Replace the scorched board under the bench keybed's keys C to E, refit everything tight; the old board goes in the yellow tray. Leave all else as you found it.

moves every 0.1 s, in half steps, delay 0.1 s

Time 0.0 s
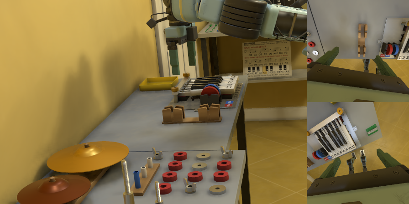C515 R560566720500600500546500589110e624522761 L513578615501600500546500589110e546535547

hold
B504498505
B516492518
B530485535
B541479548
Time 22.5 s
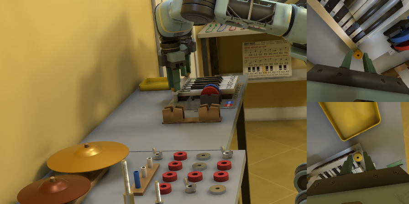C515 R519607728500600500564500577032e576542779 L505606675500600500520500402032e527531604

R500500500500616500500e499488496 L500500500500616500500e496512493
R500500500500616500500 L500500500498616500500
R500498500498616500500 L500500502499618502500
R502502500498616500500e501488498 L500502500500616500500
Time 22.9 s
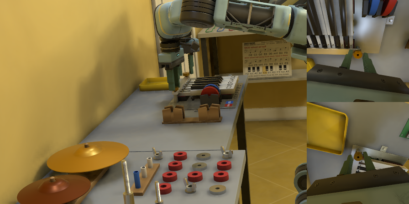C515 R519607728500600500599500511032e576540779 L505606675500600500447500415032e526533603

R500500500500616500500 L500500500500616500500
R500500500500616500500 L500500498500616500500e497510497
R500498500500618502500 L500500500498616500500
R500500500500616502500 L500500502498616500500
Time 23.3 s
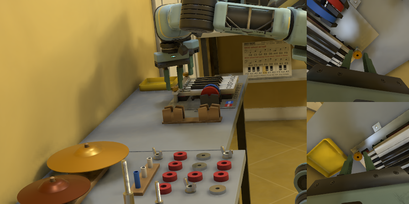C515 R519607728500600500573500431032e576538778 L505606675500600500401500487032e525537602

R500500500498616500500e501486496 L500500500500616500500
R500500500498616500500 L500500498500616500500
R500500500500616500500 L500500500498616500500
R500500500500616500500 L500500500498616500500e499506502
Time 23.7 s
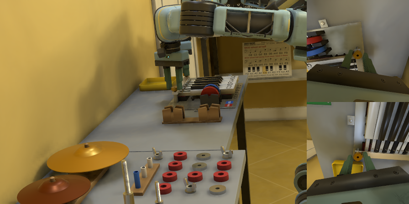C515 R519607728500600500483500401032e576534777 L505606675500600500434499575032e524541601

R500500500500616500500e500482492 L500500500498616500500
R500500498500616500500 L500500500500618500500
R500500498500616502500 L502500500500618498500
R500500500498616500500e502478491 L500500500498616500500
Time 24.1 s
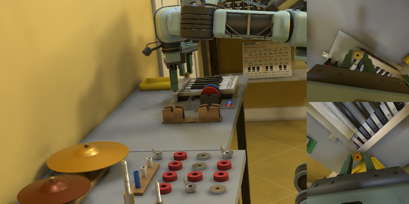C515 R519607728500600500420500440032e576532776 L505606675500600501504499600032e524542601

R500500502498616500500 L500500500498616500500
R500500500500610500500 L500500500500608500500
R500500498500568500500 L500502500500568500500
R500498500500524500500
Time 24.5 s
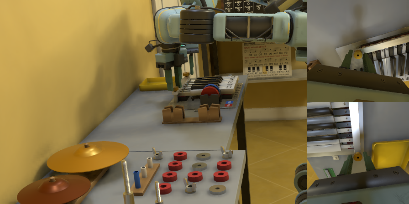C515 R519607728500600500401500517032e576527774 L505606675500600500575500567032e523545600

L500500502500504500500
hold
hold
R500502500500500500482 L500500500500498500483
R500502500500490500500 L500500500500490500500
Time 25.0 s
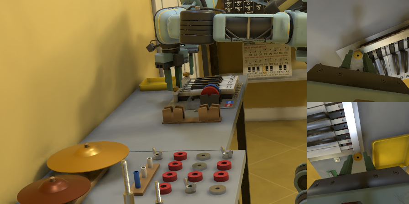C515 R519607728500600500402500521032e576527773 L505607675500600500578500563032e523546600

R500500500500450500500 L500500500500452500500e500488502
R500500500500408500500 L500498498500408500500
R500500500500388500500e500514508 L500498500500388500500
R500500500502384500500 L500498500500384500500
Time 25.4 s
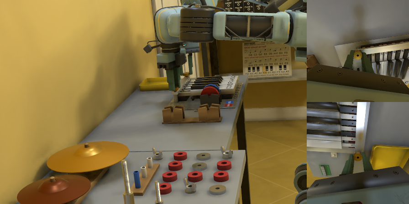C515 R519607728500600500401500485024e576529775 L505607675500600500551500586023e524544601

R498500500502384500500 L500498500502382500500
R498500500500384500500 L500498500502384500500e502490500
R498500500500384500500 L500498500502384500500
R498500500502384500500e499512504 L500498500502384500500
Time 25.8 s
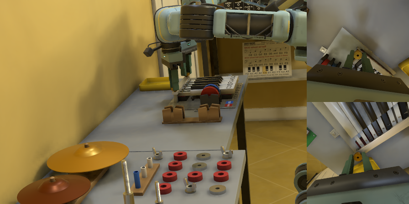C515 R519607728500600500447500415024e576533776 L505607675500600500467500594023e524542601

R498498500502384500500 L500498500502384500500
R498498500502384500500 L500498500502384501500e502486501
R498498500502384500500 L500498500502384501500
R498498500500382500500e499510502 L500498500502382501500e503482505
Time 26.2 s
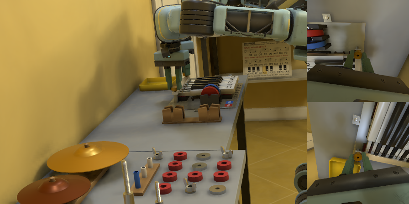C515 R519607728500600500531500405024e576536778 L505606675500600500407500536023e524539601

R498498500500382500500 L498498500500382500500
R498498499500384500500 L498498500500384500500
R498498499500384500500e498508500 L498498500500384502500
R500498498500384500500 L498498500500384502500e505480505
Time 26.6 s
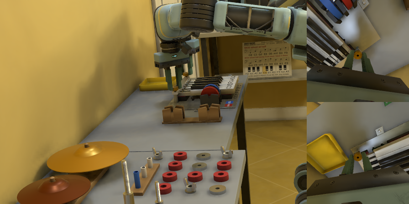C515 R519607728500600500596500473024e576539779 L506606675501600500419500442023e525536602

R500498500500384500500 L498498500502384501500
R500498500500382500500 L498498500502382501500
R500498500502382500500 L498498500500382502500e506478509
R500498500502384500500 L498498500500384502500
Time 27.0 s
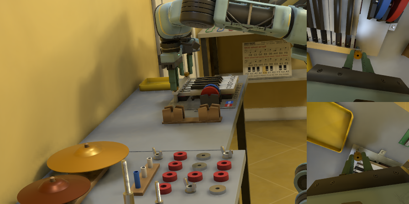C515 R519607728500600500582500557024e576542779 L506606675500600500492500400023e526532604

R500498500502384500500e500506502 L498498500502384501500
R500498500502384500500 L498498500502384501500
R500498500502384500500e500504500 L498498499500384500500e509476510
R500498500502392500500 L498498499500392500500
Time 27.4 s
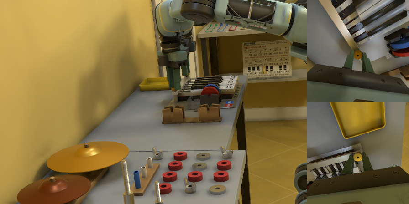C515 R519607728500600500521500598024e576544780 L506606675500600500563500422023e527529605

R500498500502432500500 L498498499500432502500
R500498500502474500500 L498498499500474502500
hold
hold
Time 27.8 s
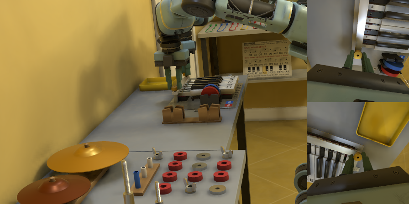C515 R519606728500600500469500595024e576545780 L506606675500600500594500465023e529525606

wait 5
R500496500502502500510 L498498499500502502510
R500496500502510500508 L498498499500510502509
R500498500500550500500 L498498499500550500500
R502502500500592500500e501488498 L502502500500594500500
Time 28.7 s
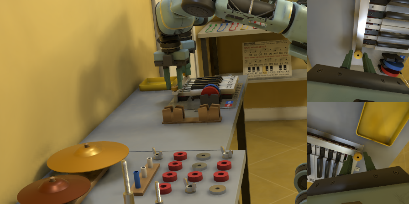C515 R519606728500600500476500597032e576544780 L505606675500600500591500458032e528526606

R500502502500612500500 L500502502500614500500e493520489
R500498500500616500500 L502500500498616500500
R500498498498616500500 L500498500498616500500
R500502500500616500500 L500502500498616500500
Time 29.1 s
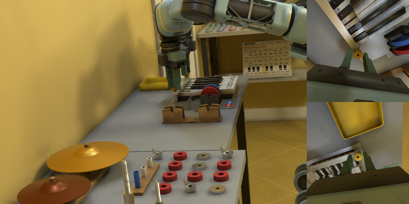C515 R519606728500600500546500589032e576542779 L505606675500600500540500409032e527529604

R500502500500616500500e501490498 L498500500500616500500e494518493
R500500500500616502500 L500500500500616500500
R500498500500616502500 L500500500500616500500
R500500500498616500500e501488498 L500502500500616500500e497514495
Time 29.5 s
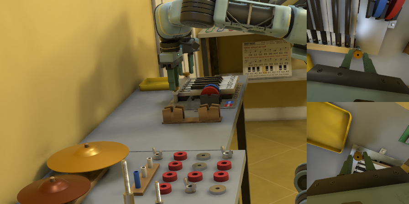C515 R519606728500600501599500511032e576540779 L505606675500600500447500415032e525535602

R500502500498616500500 L500500500498616500500
R500500500500616500500 L500498500498618500500
R501500498500616500500e501486496 L500500500500616500500
R500500500499618502500 L500502500500616500500
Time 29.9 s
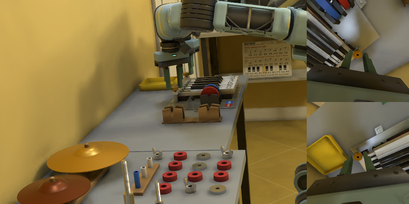C515 R519606728500600500580500440032e576538778 L505606675500600500403500476032e525537602

R500498500500618502500 L500500500498616500500e498508500
R500498500500616500500 L502500500498616500500
R500500500498616500500 L500500500500616500500
R500502500498616500500e503482495 L500502498500616498500
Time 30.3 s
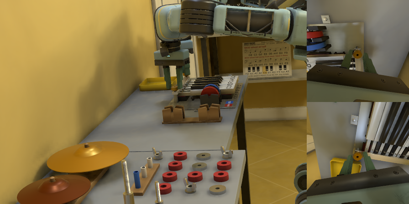C515 R519606728500600500494500400032e576534777 L505606675500600500426500567032e524541601

R500500500500616500500 L500500500498616500500
R500500500500616500500 L500500500498616500500e500504500
R500500500500616500500 L500500500500616500500
R500500500500616500500 L500500500500618500500
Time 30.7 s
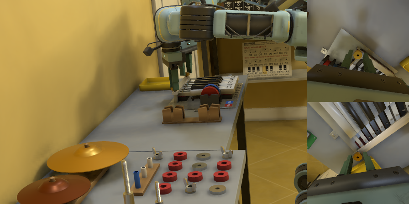C515 R519606728500600500420500440032e576531775 L505606675500600500503500600032e524543601

R500498500500616502500e502476489 L500500500498618500500
R500500500500608500500 L500500500498608500500
R500500500500568500500 L500500500500568500500
hold
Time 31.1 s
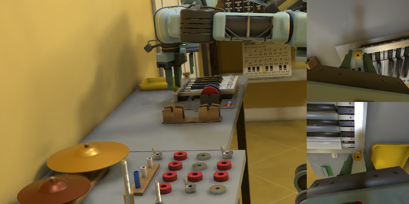C515 R519606728500600500401500510032e576527774 L505606675500600500570500571032e524545600

R500500500500504500500
hold
hold
hold
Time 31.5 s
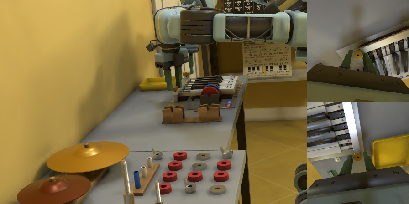C515 R519606728500600501402500521032e576527773 L505606675500600500577500563032e523545600

hold
hold
R500502500
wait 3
R500500500500500500482 L500500500500500500482
R500500500500490500500 L500500500500492500500
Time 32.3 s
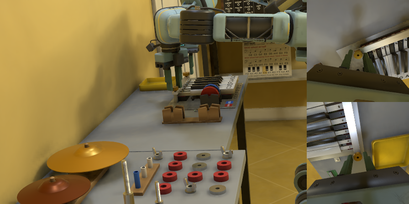C515 R519606728500600500402500521032e576527773 L505606675500600500577500563032e523545600

R500500500500452500500 L500500500500454500500
R500500500500412500500 L500500500500412500500e500488502
R500500500500394500500 L500500500500392500500
R500500500500390500500e499512506 L500500500500388500500
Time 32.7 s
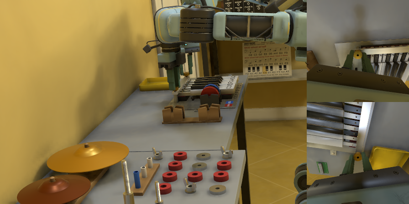C515 R519606728500600500403500477023e576529775 L506606675500600500543500590025e524544600

R500500500500388500500 L498500500502386500500
R500500500502388500500 L498500500502386500500e502486501
R498500500502388500500 L498498500500388500500
R498500500502388500500 L498498500502388501500
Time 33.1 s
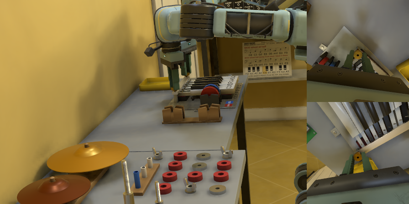C515 R519606728500600500461500408023e576533777 L506606675500600500452500588025e524541601

R498500500502388500500 L500498500502388501500
R498500500502388500500 L500498500502388500500e503484503
R498500500502390500500e498510500 L500498500502388500500
R498500500502390500500 L498498500500386502500
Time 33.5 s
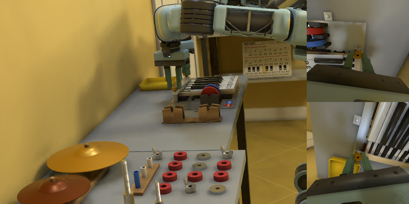C515 R519606728500600500542500409023e576536778 L506606675500600500403500522025e525539601

R498500500502388500500 L498498500500386500500
R500500498500388500500 L498498500500388500500
R500500498500388500500e501508504 L500498500500388502500
R500500498500388500500 L500498500500388502500
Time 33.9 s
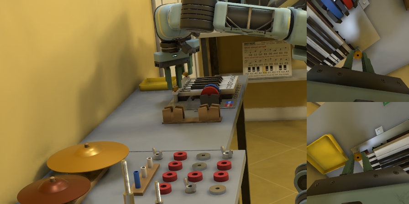C515 R519606728500600500592500461023e576539779 L506606675500600500413500451025e525537602

R500500498500388500500 L500498500502388500500e505482503
R500500498502388500500 L498498500502388500500
R500498500502388500500e498504499 L498498500500388500500
R500498500502388500500 L498498500500388502500
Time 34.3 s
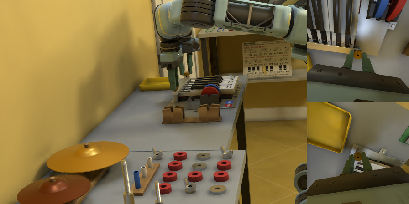C515 R519606728500600500586500551023e576541779 L506606675500600500489500401025e526533603

R500498500501390498500 L500496500502388501500e507476504
R502496500501390498500 L500496500502386501500
R502496500502388500500 L500496500502386501500
R500496500500388500500e500504500 L500494500502388500500e509476510
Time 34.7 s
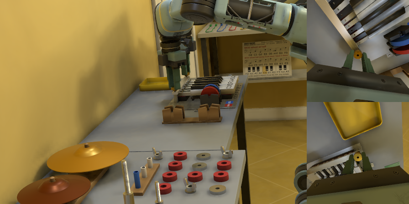C515 R519606728500600500530500595023e576543779 L505606675500600500559500419025e527529604

R500498500500388498500 L500496500500388500500
R500498500502396500500 L500498500500396500500
R500500500502436500500 L500500500502434500500
R500500500500476500500
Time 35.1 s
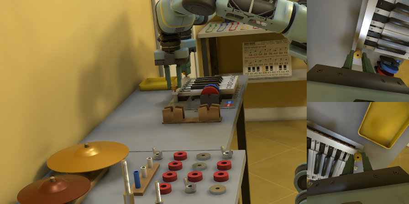C515 R519605728500600500453500588023e576544780 L505605675500600500599500486025e529524606

hold
hold
R500480500 L501472498
R500460502500506500500 L501450496500506500500
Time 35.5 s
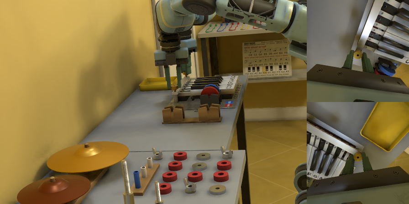C515 R519605728500600500451500587023e576545780 L505605675500600500599500487025e529524606

R505466511500530500500e510480506 L503464487498540500500
R507490523500556500500e513486511 L505496476498576500500
R508512533500574500500e519498520 L507518470498596499500
R508526535500584500500e520506522 L506526466498600500500
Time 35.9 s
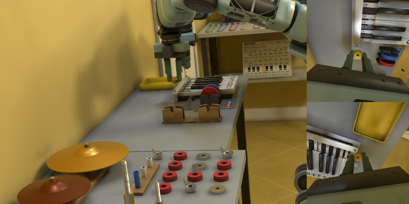C515 R520600731500600500478500598023e578541781 L506599671500600500587501451025e530522602

R509530537500586500500e520508522 L506526466500602500500
R509530537500586500500e522508524 L507524468500602500500
R508536535498584500500e520514522 L507528468498602500500
R507540529500576500500e514512515 L505530470498596500500
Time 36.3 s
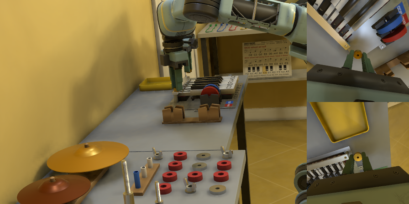C515 R522608740500600500548500588023e583543787 L508606663500600500520500402025e528529592

R504544518500546500500 L503542479500566500500
R502544508 L503552487500534500500
R501538504 L501544494500514500500
R500526500 L500530500
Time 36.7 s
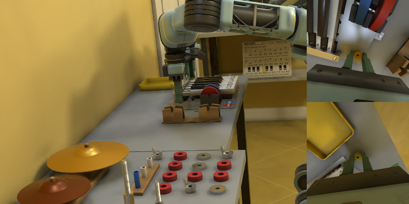C515 R523616743500600500565500576023e584546788 L508615659500600500487500401025e527534589

L500514500
hold
R500504500500500500500
hold
R500500500 L500500500500500500500
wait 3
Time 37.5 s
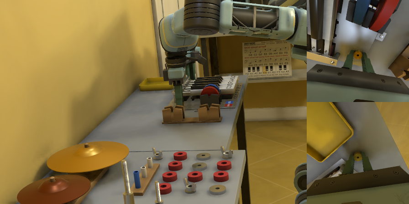C515 R523618743500600500565500576023e584548788 L508617660499600501486501401025e526536589

R500500500500500500515 L500500500500500500514
hold
hold
hold
hold
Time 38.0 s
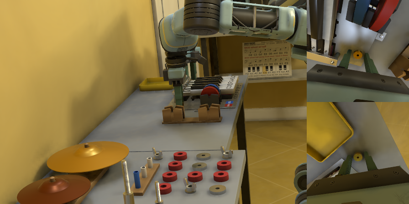C515 R523618743500600500565500576038e584548788 L508617660499600501486501401039e526536589

R500490500 L500482500
R500474500 L500462502500502498500
R501456494500504500500 L500450508498520499500
R499444488500508500492 L498450517498546500492
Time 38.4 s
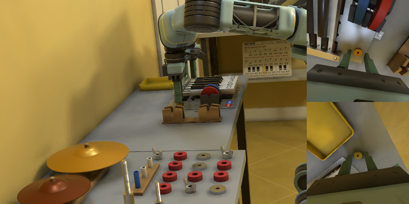C515 R523614743500600500565500576038e584547788 L508612660500600500484501401039e527535589

R496452482500528500500 L497460523500570500500
R493468477500554500500 L496472526500586500500
R492480473500568500500e485480481 L494480528500592500500e495502524
R493484469500570500500e485478479 L495482530498594500500e496502526
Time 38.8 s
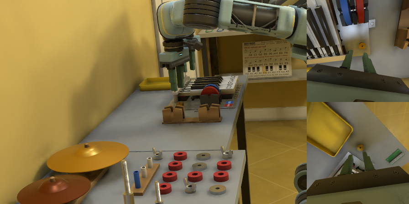C515 R522605739500600500584500555030e583543786 L508604665500600500435500424031e527533591

R492484467500572500500 L495480530498594500500e496502528
R492486465498570500500 L495480530500594500500e496502528
R491486469499564502500 L494482528500590500500
R494488473500558500500 L496488526500586500500
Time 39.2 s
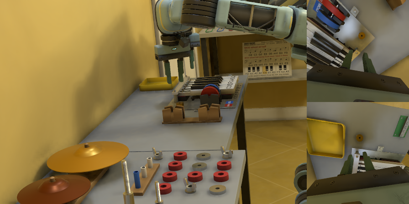C515 R520602731500600500600500505030e579538781 L506599672500600500401500484031e526534597

R495492479500544500500 L496498519500564500500
R496494484500530500500 L497510513500536500500
R498496492500516500500 L497512507500516500500
hold
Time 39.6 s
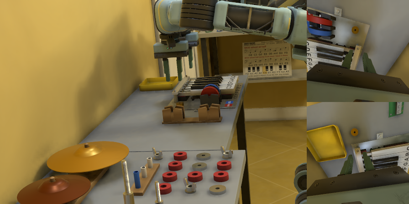C515 R519600727500600500597500475030e576537778 L506600675500600500403500525031e525536602

L500500500
hold
L500500500
R499514502 L500514500
R499532502 L500532500
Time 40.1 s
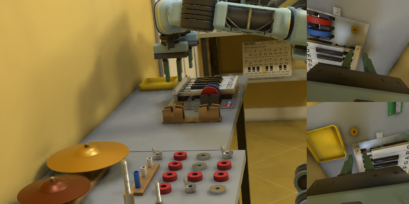C515 R519601727500600500597500475030e576537778 L506601675500600500403500525031e525537602

R498538500498502500500 L500538500
R500534500 L500532502
R500528500 L500526502
R500524500 L500524500
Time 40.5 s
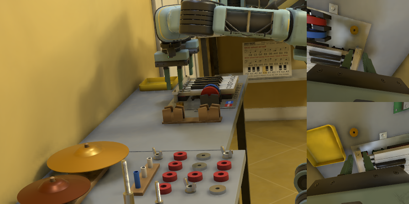C515 R519608728500600500597500474030e575541779 L506608676500600500403500525031e524541602

R500516500 L500516500
R500506500 L500506500
L500500500
R500500500500500500470 L500500500500500500470
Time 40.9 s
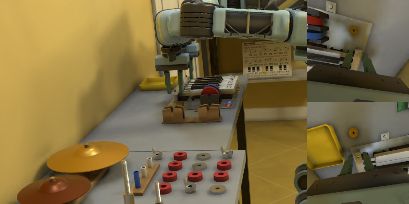C515 R519610728500600500597500474030e575542779 L506610676500600500403500525031e524542602

R500500500
hold
hold
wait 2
R500482500 L500482500
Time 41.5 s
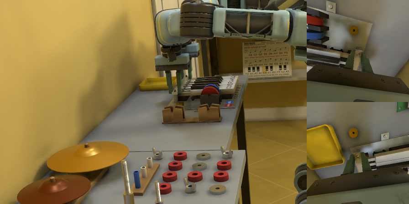C515 R519610728500600500597500474019e575542779 L506610676500600500403500525020e524542602

R500460500e503476497 L500462498
R495438497e502464491 L497440497
R488436493 L488438491
R462480478 L460480478
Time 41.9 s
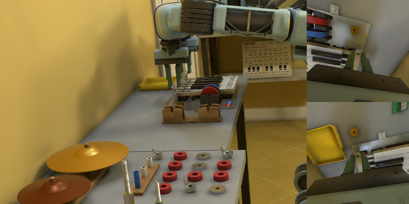C515 R518603727500600500597500475019e576538778 L505603675500600501403500525020e525538601

R437538465 L437536465
R423568458 L425568458
R429570461 L429570461e494534493
R455562474 L453562474
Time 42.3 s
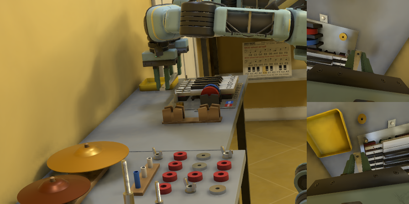C515 R506606721501600500597499475019e567541767 L494606669501600501403500525020e524542599

R479554488 L479552488499498502500
R491540496 L493538497
R498528499 L498526500
R500512500500500500500 L500512500498498500500
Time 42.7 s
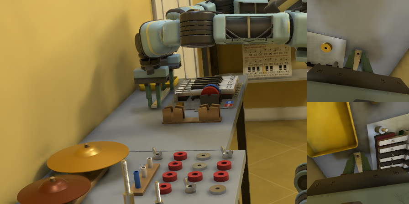C515 R500618718500600500597500475019e563549761 L487618666500600500403500525020e523548599

R500504500
hold
hold
R500500500
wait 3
R500500500500500500512 L500504500500500500512
